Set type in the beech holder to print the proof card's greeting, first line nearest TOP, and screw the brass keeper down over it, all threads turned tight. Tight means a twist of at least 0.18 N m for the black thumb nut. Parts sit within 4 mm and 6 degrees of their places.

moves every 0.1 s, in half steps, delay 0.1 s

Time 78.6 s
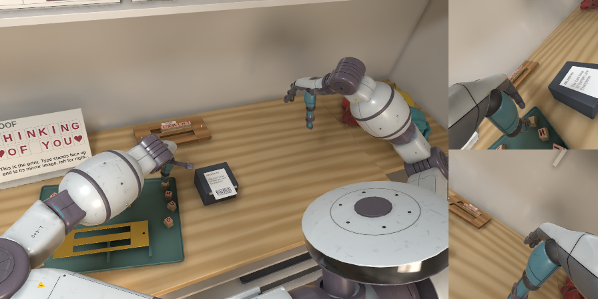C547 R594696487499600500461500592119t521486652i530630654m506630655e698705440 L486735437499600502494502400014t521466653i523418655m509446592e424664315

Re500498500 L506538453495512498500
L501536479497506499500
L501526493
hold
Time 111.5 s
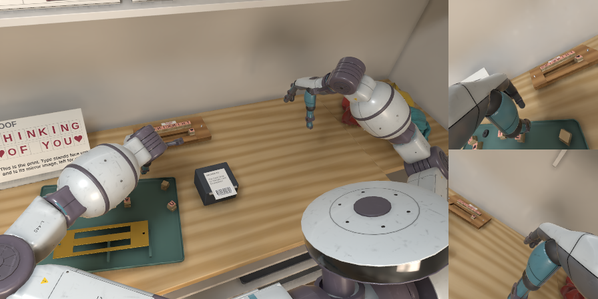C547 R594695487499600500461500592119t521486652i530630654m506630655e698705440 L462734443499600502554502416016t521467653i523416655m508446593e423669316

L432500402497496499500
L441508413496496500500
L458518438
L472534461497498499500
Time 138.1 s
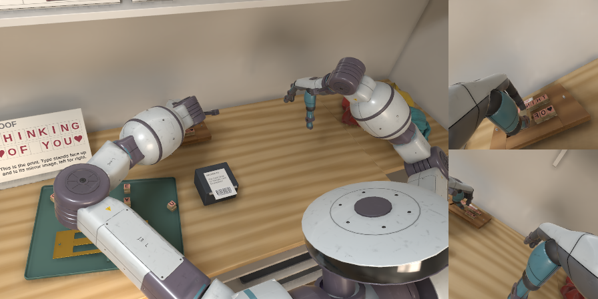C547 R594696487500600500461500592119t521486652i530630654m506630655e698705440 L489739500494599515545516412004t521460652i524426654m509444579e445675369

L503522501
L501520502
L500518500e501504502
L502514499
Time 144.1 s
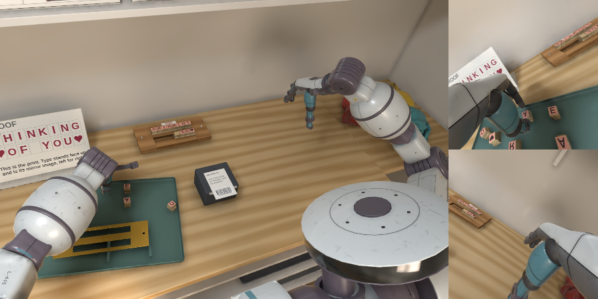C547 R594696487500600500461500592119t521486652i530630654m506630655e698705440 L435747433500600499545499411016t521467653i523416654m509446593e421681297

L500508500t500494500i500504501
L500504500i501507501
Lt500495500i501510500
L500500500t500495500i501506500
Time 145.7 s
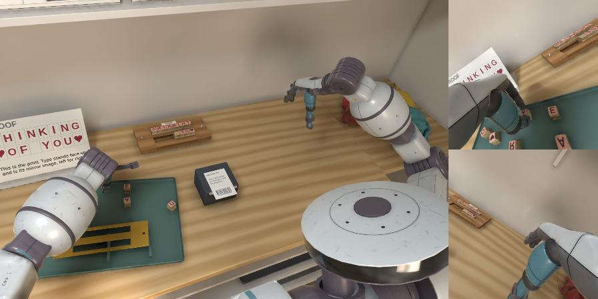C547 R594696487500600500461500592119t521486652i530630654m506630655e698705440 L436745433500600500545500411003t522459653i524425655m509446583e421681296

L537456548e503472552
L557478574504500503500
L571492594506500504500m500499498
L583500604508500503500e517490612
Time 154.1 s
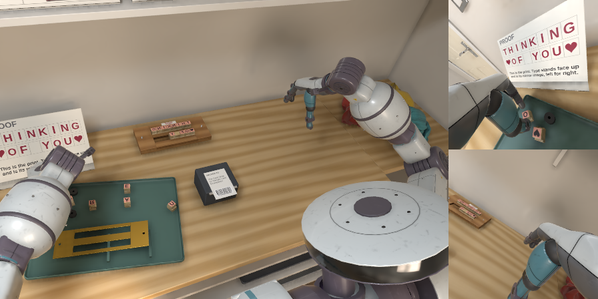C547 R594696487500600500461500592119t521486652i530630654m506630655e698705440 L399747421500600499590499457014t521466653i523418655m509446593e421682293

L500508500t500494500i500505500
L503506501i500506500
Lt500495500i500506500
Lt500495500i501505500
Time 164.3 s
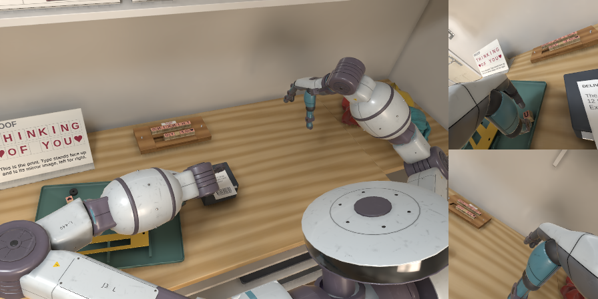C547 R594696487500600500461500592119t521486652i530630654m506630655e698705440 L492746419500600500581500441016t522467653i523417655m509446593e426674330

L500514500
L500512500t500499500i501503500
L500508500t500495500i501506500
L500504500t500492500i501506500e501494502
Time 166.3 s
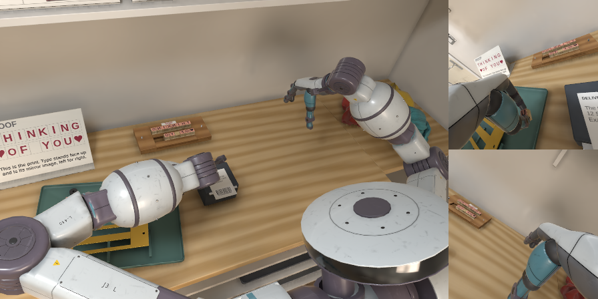C547 R594695487500600500461500592119t521486652i530630654m506630655e698705440 L491737424499600500579501439003t521459653i524426655m509446581e427670331

L476494605506518504500m500498498e509500531
L473500621508520503500e513508540
L472498628508522503500e514504542
L471502626509524505500e515504544
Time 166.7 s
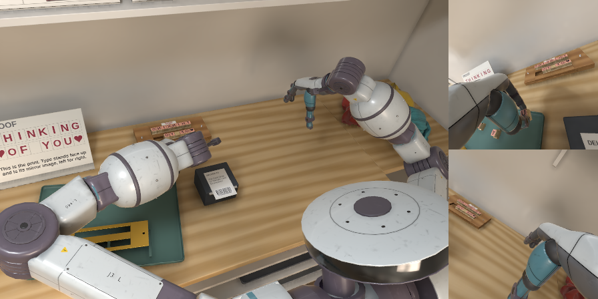C547 R594696487500600500461500592119t521486652i530630654m506630655e698705440 L487735446498600503570504429004t521459653i524426655m509444578e429669337

L471500626512524505500e517510543
Re500502500 L471500626512524505500e519510548
L471502626510522506500e523512551
L472500619509520505500e525508550
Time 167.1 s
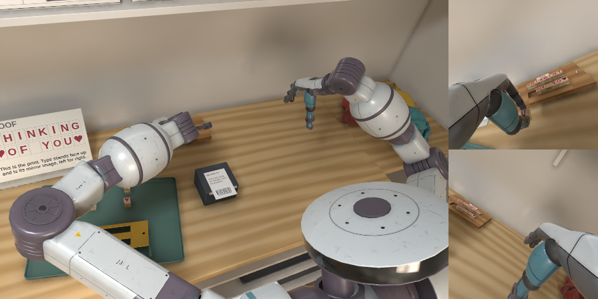C547 R594696487500600500461500592119t521486652i530630654m506630655e698705440 L481735472495600509557510419004t521459653i524426655m509444578e433670348

L476504605509518505500e522516545
L482508580509516505500e517516534
L487514555508510503500e511516522
L492518529505506502500e504510509
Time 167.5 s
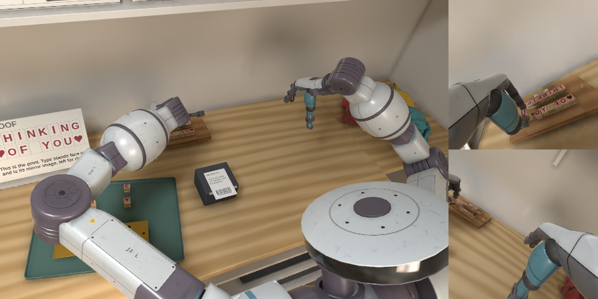C547 R594696487500600500461500592119t521486652i530630654m506630655e698705440 L476736492494599513547514413004t521459653i524426655m509444578e438672358

L496516511
L500514500
hold
L500502500
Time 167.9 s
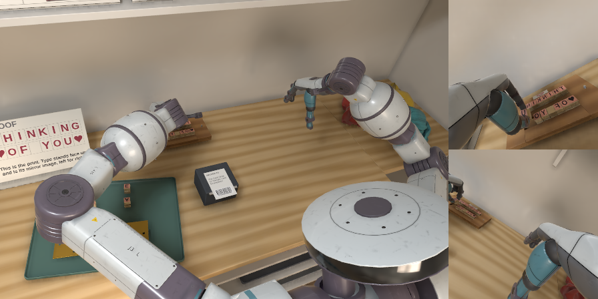C547 R594696487500600500461500592119t521486652i530630654m506630655e698705440 L475739494493599514545516412004t521459653i524426655m509444578e439674360

Lt503486496
hold
hold
L500508500
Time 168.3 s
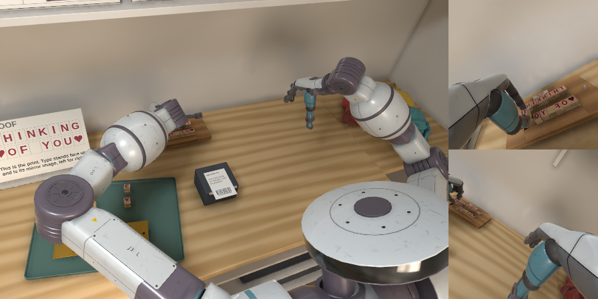C547 R594696487500600500461500592119t521486652i530630654m506630655e698705440 L475739495493599515545516412004t522459653i524426655m509444578e439674360

L500518500
L502524499
L503522501
L501516502
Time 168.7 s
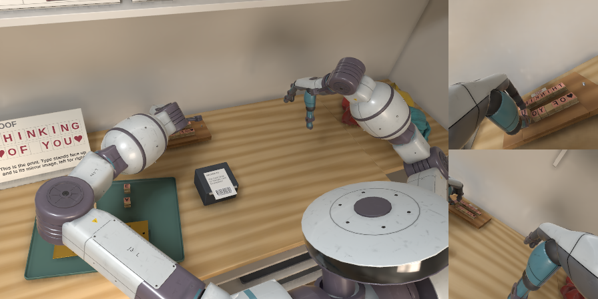C547 R594696487500600500461500592119t521486652i530630654m506630655e698705440 L476743494493599515545516412004t522459653i524426655m509444578e439675360

L500512500
L501506497
L502504495
L502502495
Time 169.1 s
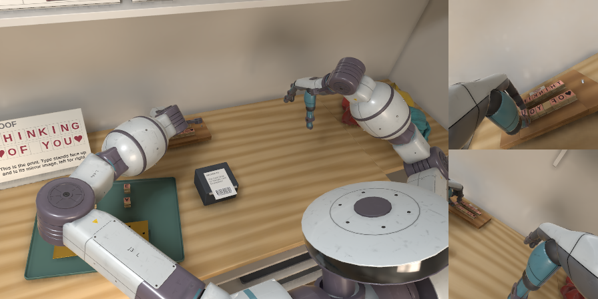C547 R594696487500600500461500592119t521486652i530630654m506630655e698705440 L476745494493599515545516412004t522459653i524426655m509444578e439677360

L502502495
L501504497
L500508500499500498500
L498510505491498495500
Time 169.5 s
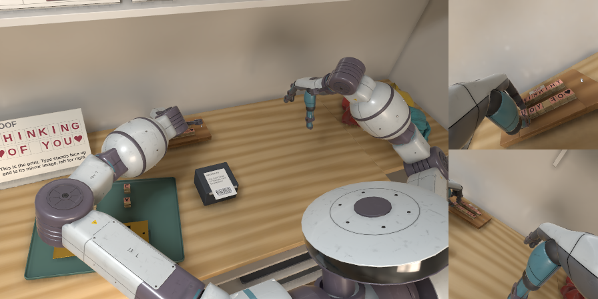C547 R594696487500600500461500592119t521486652i530630654m506630655e698705440 L476745494493599515545516412004t522459653i524425655m509444578e439677360

L498508510483498493500e516490523
L501506511483500493500e517488525
Re502496499 L504502507488502495500e513492518
L504500504
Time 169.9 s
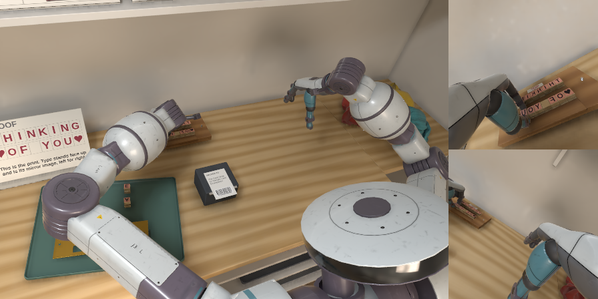C547 R594696487500600500461500592119t521486652i530630654m506630655e698706440 L476747495498600505546506411004t522459653i524425655m509444578e441676363

hold
hold
L501500502500500500500
hold
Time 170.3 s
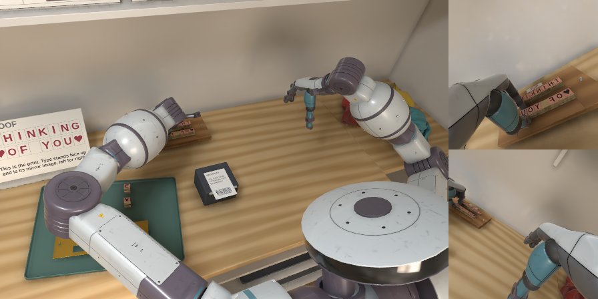C547 R594696487500600500461500592119t521486652i530630654m506630655e698705440 L476747495498600504546504411004t522459653i524425655m509444578e442676364

hold
L502500499t502489497i501511497
Lt501496499i501504499
L502500499t500501500i501500500
L502500499i501500500
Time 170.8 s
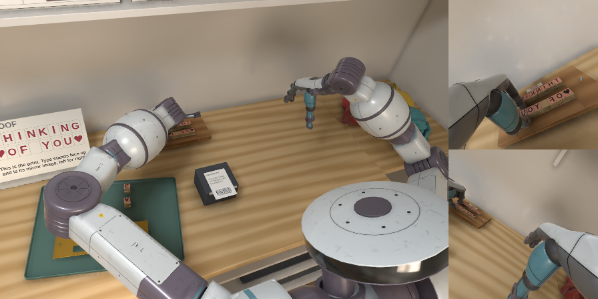C547 R594696487500600500461500592119t521486652i530630654m506630655e698705440 L476747495498600504546504411005t522459653i524425655m509444578e442676364

Lt500501500i500500499
L502496499t500501500i499499500
L500488500t500503500i499498500
L499476498i499498500
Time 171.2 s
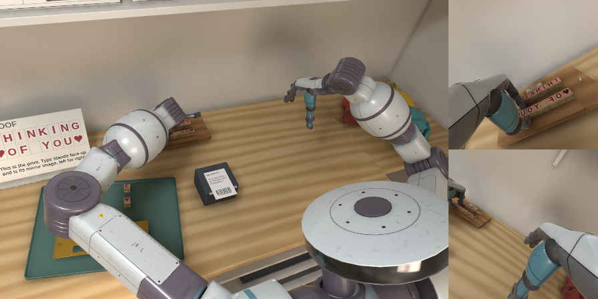C547 R594696487500600500461500592119t521486652i530630654m506630655e698705440 L477747495498600504546504411007t521461653i524423655m509444578e442676364

L495456494498506501500i500498500m500500502
L489442487498516501500i500498500m500501506e487472473
L472450471498534501500m500502509e472482452
L460472455498552501500t500502500i499498500m500501505e458496429
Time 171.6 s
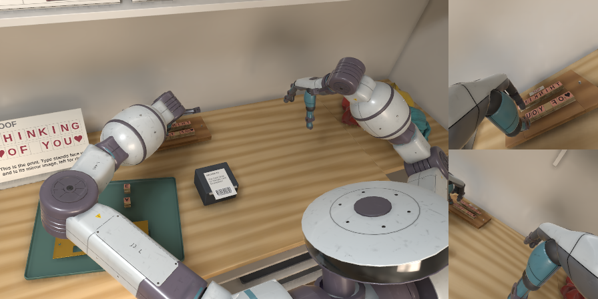C547 R594696487500600500461500592119t521486652i530630654m506630655e698705440 L476739494498600503541504409011t521464653i524421655m509444581e440672361

L448490445498560501500t500504501i499497500m500502505e455500418
L448496445500564500500m500501505e461506426
L451500446497564499500t500502500
L451502446497564499500i500499500
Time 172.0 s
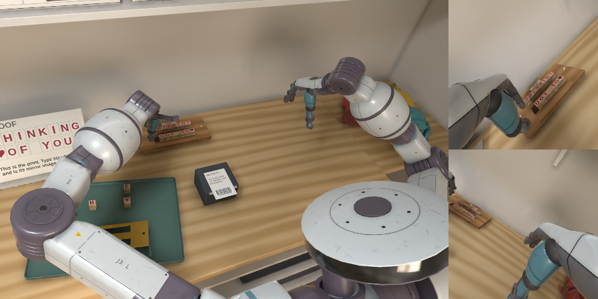C547 R594696487499600500461500592119t521486652i530630654m506630655e698705440 L467735484498600503502503400014t521467653i523418655m509447589e432672346

L449502447497564499500m500499502e479532457
L448502445497564499500e484526463
L447502443497568499500e490524480
L446500440496570500500
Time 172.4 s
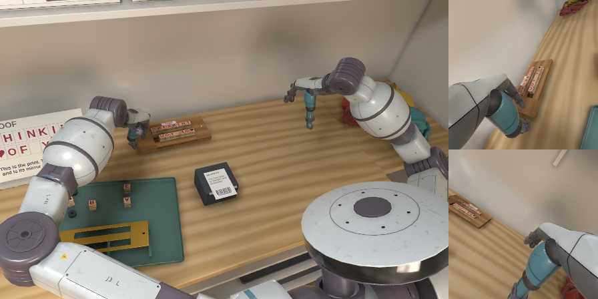C547 R594696487500600500461500592119t521486652i530630654m506630655e698705440 L457735472498600503458502409015t521467653i523417655m509446592e428678336

L441504435496576500500
L436504429496582500500
L431504425494590501500m500500501e509514527
L428502422494594501500e514502538
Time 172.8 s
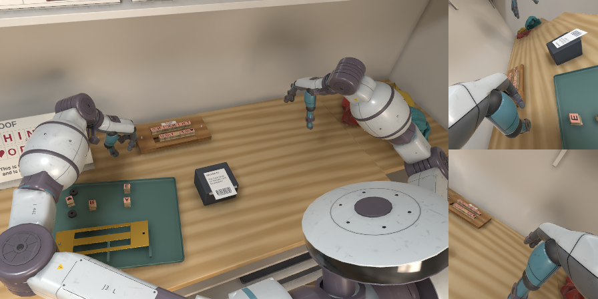C547 R594696487500600500461500592119t521486652i530630654m506630655e698705440 L445735459498600503417501444016t521467653i523417655m509446592e427684335

L428500422494594501500e517498543
L430500421492594502500e519496542
L434502425492588502500e517496539
L448502441492570502500e512494530
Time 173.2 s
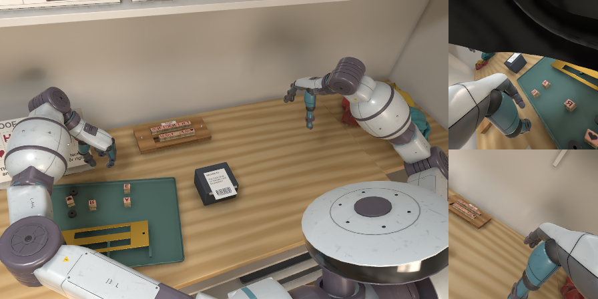C547 R594696487500600500461500592119t521486652i530630654m506630655e698705440 L430735443500600503400499506016t521467653i523417655m509446593e429684340

L459502453492556502500e511492517
L463502458495552503500e507470514
L462502459495552503500e510440506
L461502457497552504500e508422503
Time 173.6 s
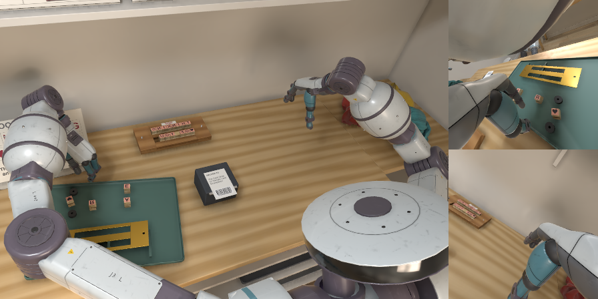C547 R594696487500600500461500592119t521486652i530630654m506630655e698705440 L420735432501600501413500549016t521467653i523417655m509446593e430681344

Re498500501 L460502455496552502500e510426502
L464516460496544502500e506454499
L472532469496534502500
L485538483496520502500
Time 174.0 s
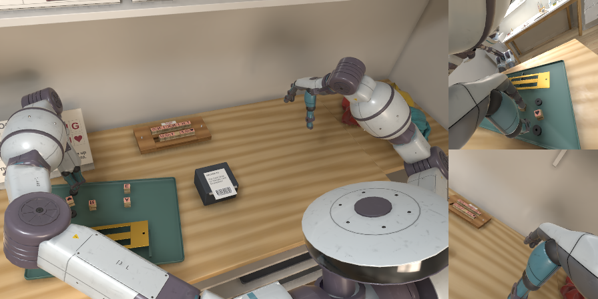C547 R594696487500600500461500592119t521486652i530630654m506630655e698705440 L413736423501600501435500576016t521467653i523417655m509446593e431668343

L493528495
L500514500
hold
hold
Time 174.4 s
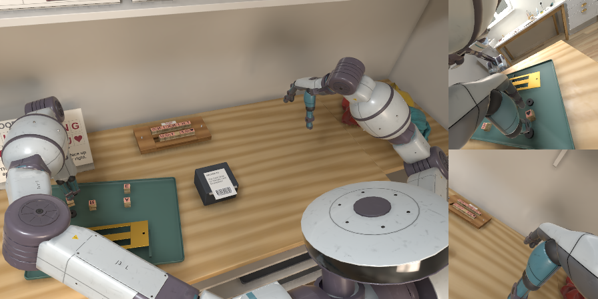C547 R594696487500600500461500592119t521486652i530630654m506630655e698705440 L411742421500600499442501582016t521467653i523417655m509446593e431670343

L499500498
hold
hold
hold
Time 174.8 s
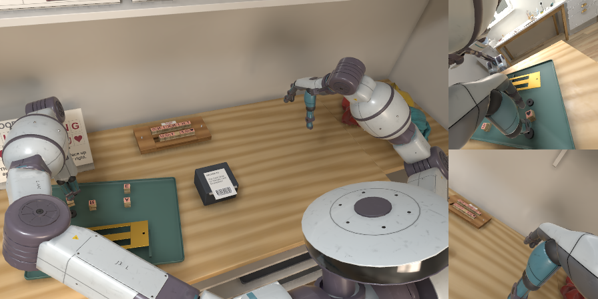C547 R594696487500600500461500592119t521486652i530630654m506630655e698705440 L411742421500600499442501582016t521467653i523417655m509446593e431670343

L500506496
L500514491
L501520488
L501520493
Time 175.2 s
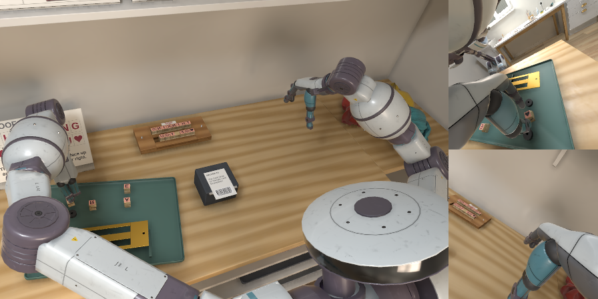C547 R594696487500600500461500592119t521486652i530630654m506630655e698705440 L411744420500600499442501581016t521467653i523417655m509446593e431671342

L501518497
L500516500
L500514500
L500512500t500499500i500502500
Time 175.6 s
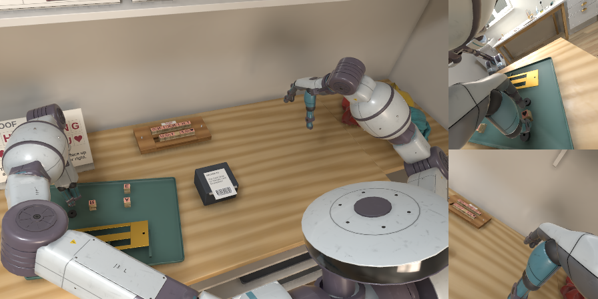C547 R594696487500600500461500592119t521486652i530630654m506630655e698705440 L411748419500600499442501581016t521467653i523417655m509446593e430672341

L500508500t500496500i500506500
L500506500t500492500
Lt500491500i501506500
Lt500497500i501506500
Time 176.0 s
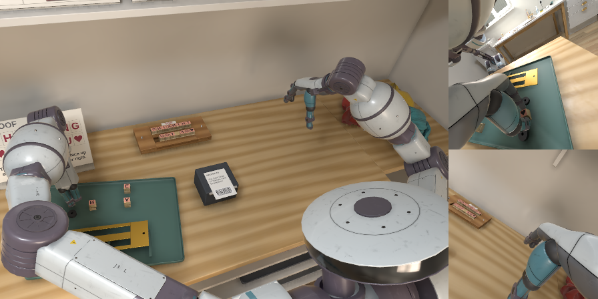C547 R594696487500600500461500592119t521486652i530630654m506630655e698705440 L411749419500600499442501581008t521462653i523422655m509446593e430673342

Li500502500
Lt501496499i501506498m500500499
Lt502488497i502511496m500500496
Lt502483495i503515495
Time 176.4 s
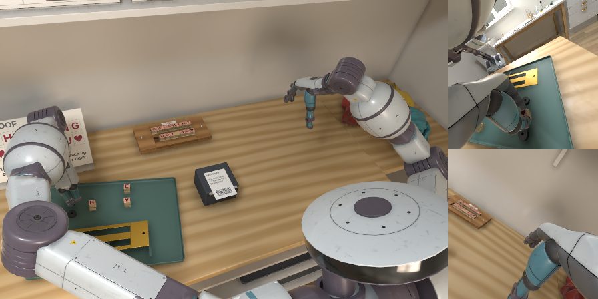C547 R594696487500600500461500592119t521486652i530630654m506630655e698705440 L411749419500600499442501581005t521461653i524425655m509446593e430673342

Lm500500496
Li502515495m500500496
L500498500m500500496
L500490500m500500496e503486496
